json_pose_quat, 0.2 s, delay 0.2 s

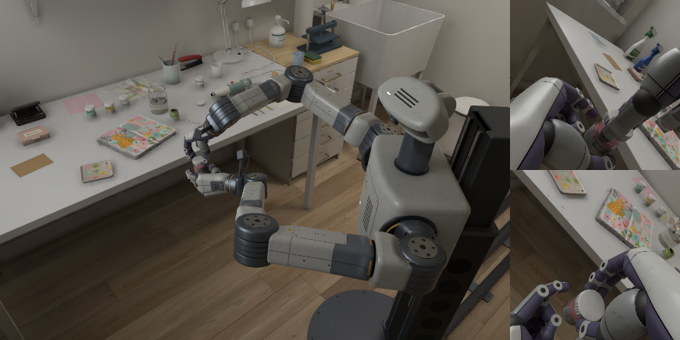R 621 -237 105, 0 0 -100, 87 -50 0, 30, tips 15 21 124, 24 66 126, 6 66 125, -10 43 56, -22 42 51. L 620 -227 72, 52 -82 -23, -85 -53 1, 32, tips 15 -14 125, 15 -79 125, 6 -44 75, -10 -40 66, -21 -39 60. Base. Camera 372 809 886, 5 -79 -61, -100 -7 1
{"right": {"position": [0.621, -0.237, 0.105], "rotation": [0.001, -0.866, -0.499, -0.002], "gripper": 0.030, "thumb": [0.015, 0.021, 0.124], "index": [0.024, 0.066, 0.126], "middle": [0.006, 0.066, 0.125], "ring": [-0.010, 0.043, 0.056], "little": [-0.022, 0.042, 0.051]}, "left": {"position": [0.620, -0.227, 0.072], "rotation": [0.302, 0.687, -0.377, 0.543], "gripper": 0.032, "thumb": [0.015, -0.014, 0.125], "index": [0.015, -0.079, 0.125], "middle": [0.006, -0.044, 0.075], "ring": [-0.010, -0.040, 0.066], "little": [-0.021, -0.039, 0.060]}, "base": [0.000, 0.000, 0.000]}

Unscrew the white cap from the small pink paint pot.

{"right": {"position": [0.621, -0.236, 0.105], "gripper": 0.015, "thumb": [0.017, 0.037, 0.121], "index": [0.023, 0.056, 0.123], "middle": [0.006, 0.060, 0.123], "little": [-0.021, 0.041, 0.052]}, "left": {"position": [0.626, -0.236, 0.073], "rotation": [0.302, 0.686, -0.378, 0.544], "gripper": 0.030, "thumb": [0.015, -0.017, 0.125], "index": [0.015, -0.076, 0.125]}}
